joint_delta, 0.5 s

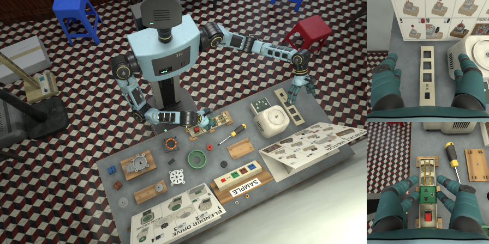R joints 27 2 -37 108 48 -94 57, 402 96 916, 0 64 -77, 100 -1 0, 34, tips 19 -25 131, 19 25 131, -19 25 131, -19 -25 131. L joints 2 52 33 88 -117 77 -112, 498 593 957, 67 -1 -74, -2 -100 0, 112, tips 19 66 131, 19 -66 131, -19 -66 131, -19 66 131. Torso joints 672. Base. Camera 736 -203 2043, -32 13 -94, 41 91 -1

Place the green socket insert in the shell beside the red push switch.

R464518486473489553454499t500500500i500500500m500493499r500509498 Li500500500m500500500r500500500 B500500500
